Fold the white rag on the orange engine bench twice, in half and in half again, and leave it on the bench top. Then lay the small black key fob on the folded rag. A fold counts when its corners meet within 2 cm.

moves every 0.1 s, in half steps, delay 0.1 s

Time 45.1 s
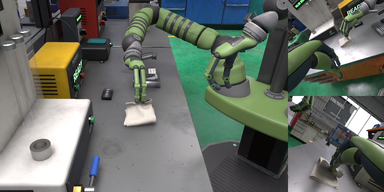C531 R496611435505577436506436424000t514531646i524544644m506544644e509579582 L559589421500600500598500522022t515478647i523441644m506441644e676506418

hold
hold
hold
hold
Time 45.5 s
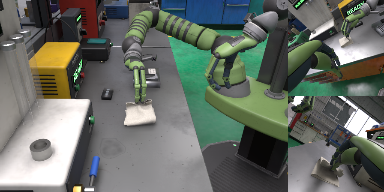C531 R497612435506576436506435424000t514531646i524544644m506544644e509580582 L559589421500600500598500522022t515478647i523441644m506441644e676506418

hold
R504498499
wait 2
R502508500
R503518505
R503524507
R502522509
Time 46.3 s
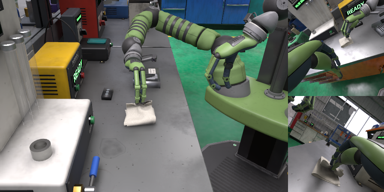C531 R497613435506576436507435424000t514531646i524544644m506544644e509581583 L559589421500600500598500522022t515478647i523441644m506441644e676506418

R501514506t501508500i498498497m500500498
Rt501499500i499507499m500509499
Rt501492501i500514500m500514500
Rt501490500i500514500m500514500
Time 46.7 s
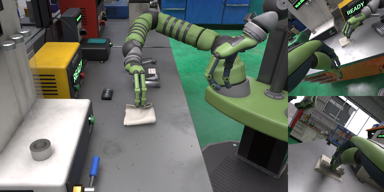C531 R497616436506576436506435424002t515532646i523548643m506549643e509583583 L559589421500600500598500522022t515478647i523441644m506441644e676506418

Rt500492500i500509500m500508500
Ri500503500
hold
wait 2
R503490513504500501500t500493500i500505500m500505500
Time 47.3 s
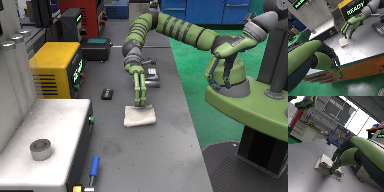C531 R497616436506576436506435424022t515523647i523560644m506560643e509583583 L559589421500600500598500522022t515478647i523441644m506441644e676506418

R501480525508500502500t500488499i500511500m500511500
R501466533514500501500t500484499i500515500m500515500
R499454531522500503500
R496444526532500503500
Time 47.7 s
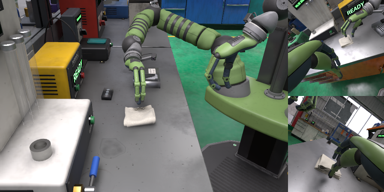C531 R496612441505580441507441420050t515509646i523574644m506574643e513574585 L559589421500600500598500522022t515478647i523441644m506441644e676506418

R491440523538502502500e552342460
R488450518535514498500e560346458
R486468515526528493500
R484484515519540490500
